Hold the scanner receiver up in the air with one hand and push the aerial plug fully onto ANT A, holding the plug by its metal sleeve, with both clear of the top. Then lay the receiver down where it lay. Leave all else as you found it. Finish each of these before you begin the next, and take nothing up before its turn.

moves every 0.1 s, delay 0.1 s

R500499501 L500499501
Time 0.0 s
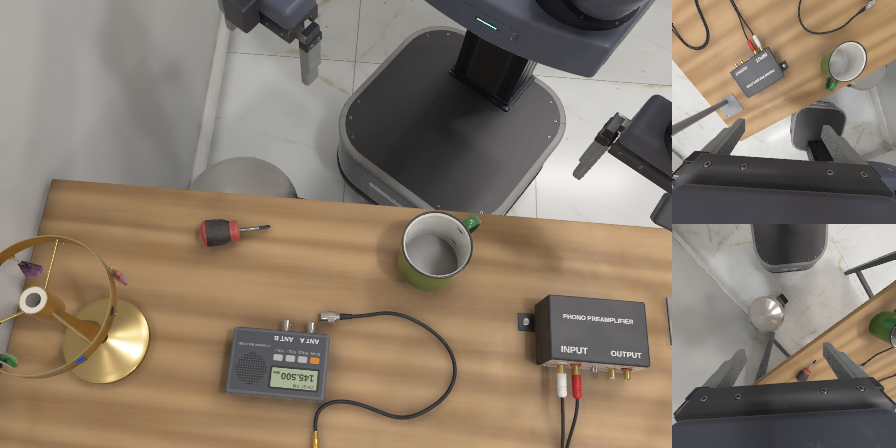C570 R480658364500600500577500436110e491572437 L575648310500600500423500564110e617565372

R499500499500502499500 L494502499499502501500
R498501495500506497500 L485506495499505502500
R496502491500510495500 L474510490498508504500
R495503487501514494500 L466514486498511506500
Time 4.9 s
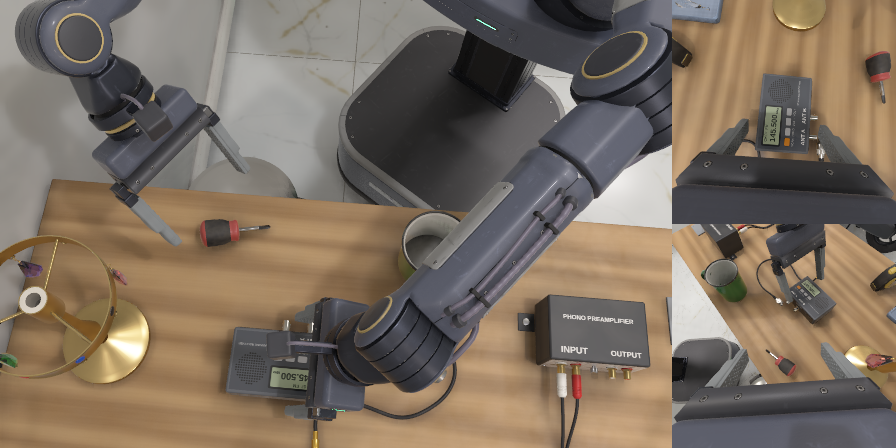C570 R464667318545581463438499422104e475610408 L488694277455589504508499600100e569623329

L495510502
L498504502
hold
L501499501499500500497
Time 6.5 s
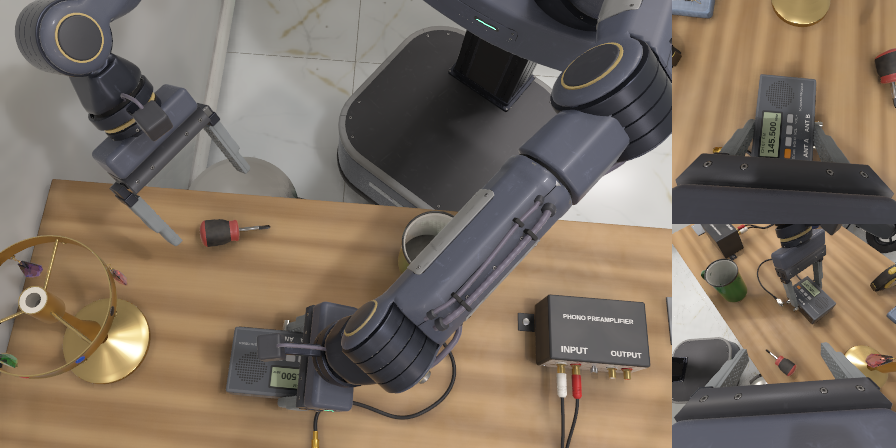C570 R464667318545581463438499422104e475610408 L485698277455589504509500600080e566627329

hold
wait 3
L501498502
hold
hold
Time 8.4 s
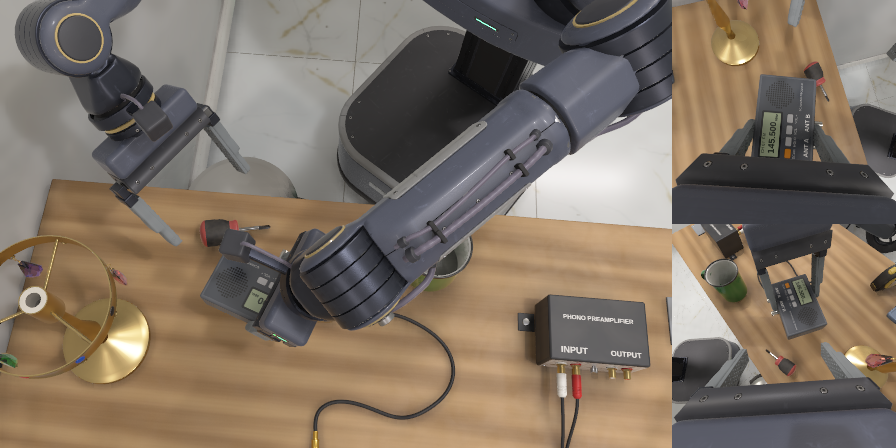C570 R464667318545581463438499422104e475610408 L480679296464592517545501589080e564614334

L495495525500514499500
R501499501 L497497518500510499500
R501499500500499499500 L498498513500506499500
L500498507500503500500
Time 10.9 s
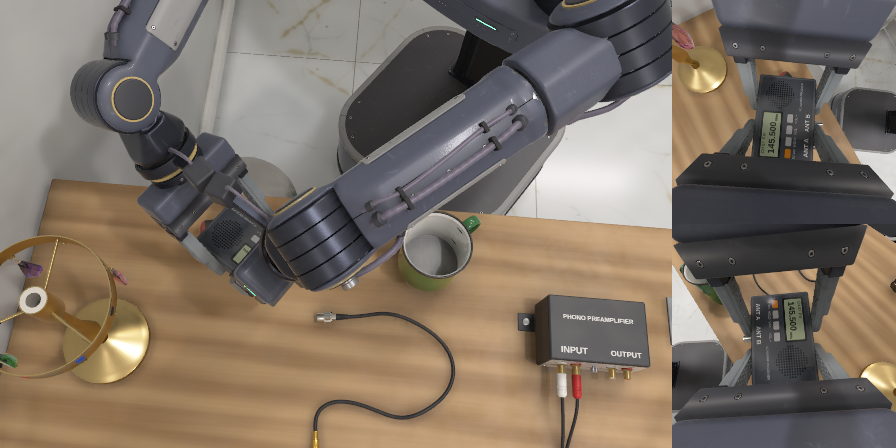C570 R472681311545581463438499421080e478616402 L478678306469592524562500579080e560613337

R500500501499500500490
R501499502500500500490
hold
hold
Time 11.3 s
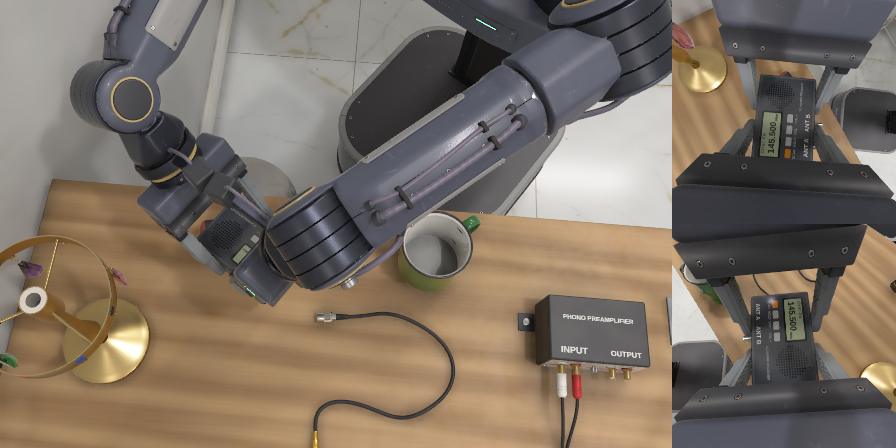C570 R472681311546581463439499421080e478617402 L478678306469592524562500579080e560613337

hold
hold
hold
L501499501500500500524
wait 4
R501498501499500500500
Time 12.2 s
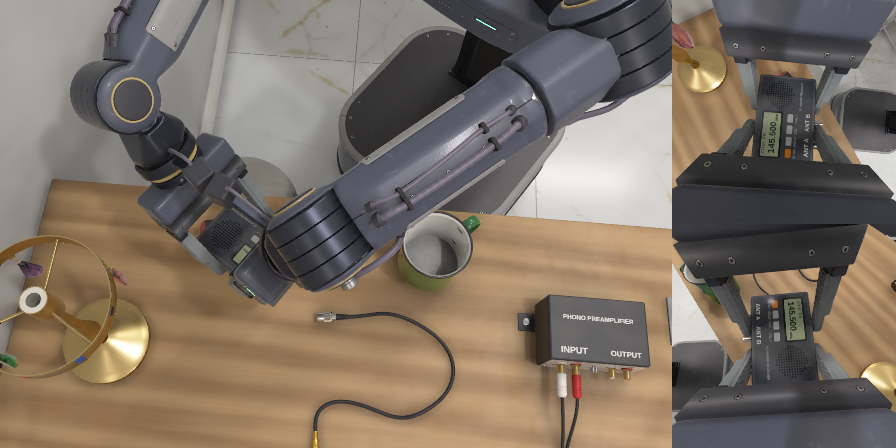C570 R472681311545581464439499421080e478617402 L478678306469592524562500579090e560613337

hold
R500498501
L502495500
L505486498
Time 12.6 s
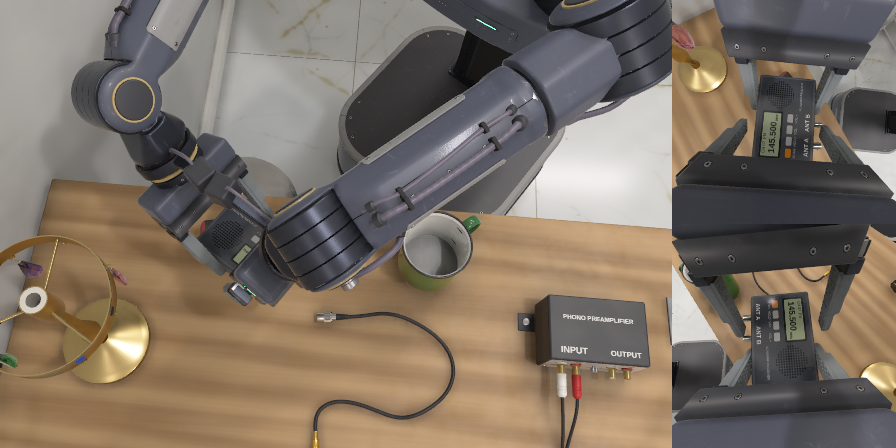C570 R472681311545581463439499421080e478616402 L478678306469592524562500579104e560613337

L510475495
L515468492500498500500
L521471487500494501461
L527484484501489501500
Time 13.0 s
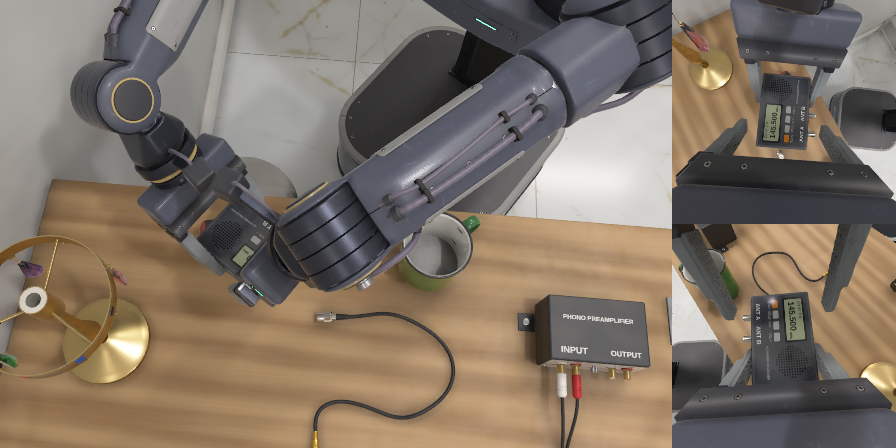C570 R472681311545581463439499421080e478617402 L482669304469592523561500579104e563609337

L530503482502485502460
L531519482503484502460
L526532486502486502460
L519539489501489501460
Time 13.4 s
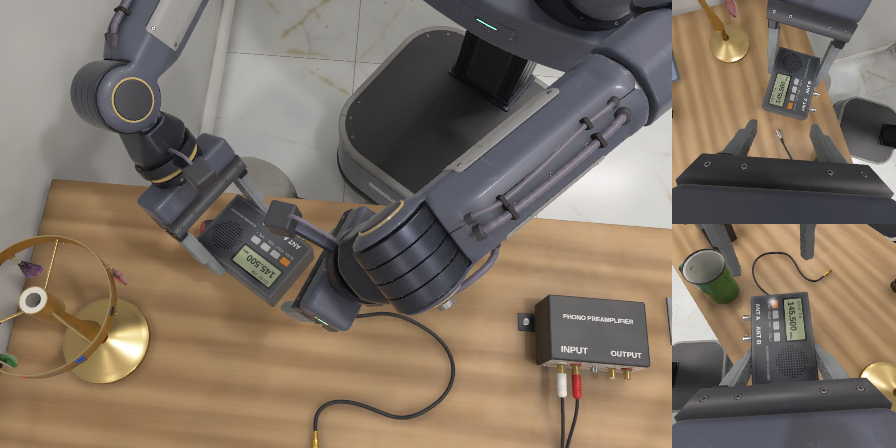C570 R472681311545581463439499421080e478617402 L494669296463591519544499590068e576603334

L512540494501493501472
L506538498
L502529500
L501520501e499514494
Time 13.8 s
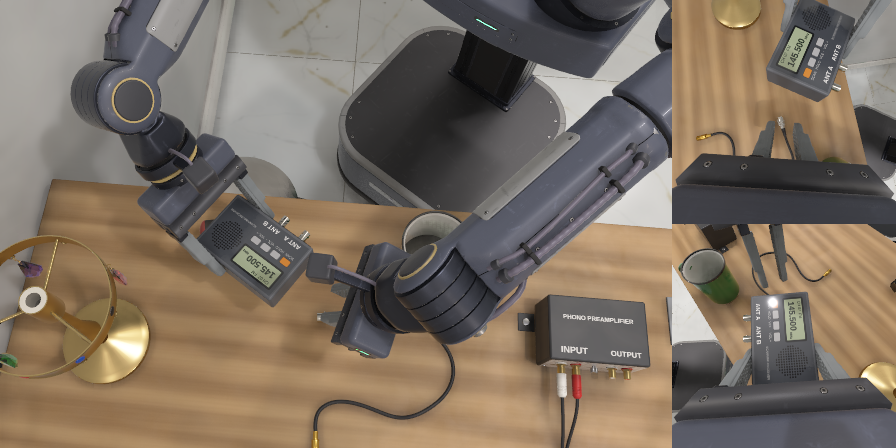C570 R472681311545581463439499421080e478617402 L499686292459590516534498594026e581607330

L500510502
L500504501
L500500501
hold
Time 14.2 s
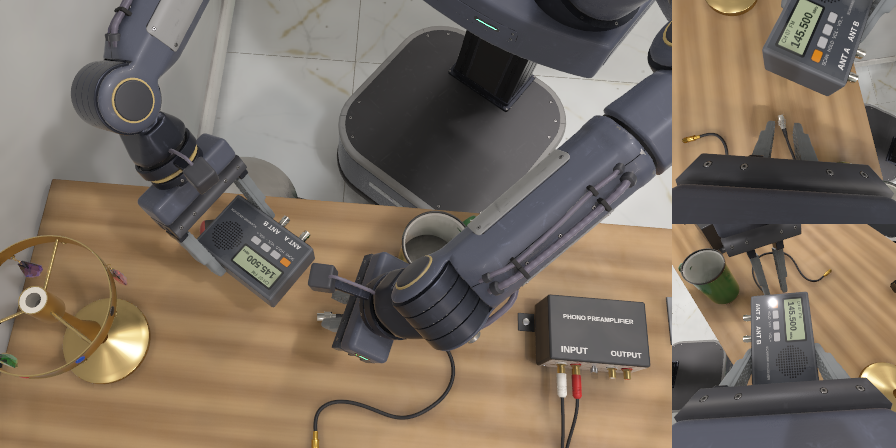C570 R472681311545581463439499421080e478617402 L499692292459590516534498594026e581610328

hold
L499500502500496500497
L497502502500492500500
L495504502500488500500
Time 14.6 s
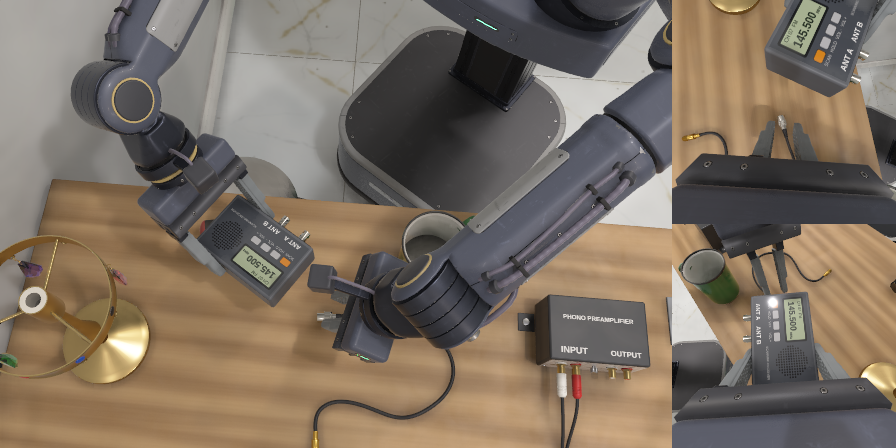C570 R472681311545581463439499421080e478617402 L499692293459590515530498595026e581610329

L495505502500486501500
L495505503499486501500
L496505502499488500500
L496508502500492500500
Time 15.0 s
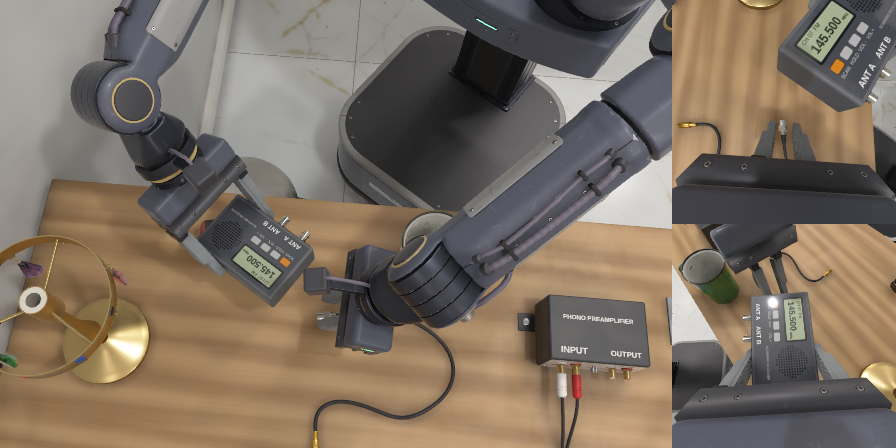C570 R472681311545581463439499421080e478617402 L497695293456590506511499599023e580607330

L499513501500496500500
L500514501500498500500
L501511501
L500506501
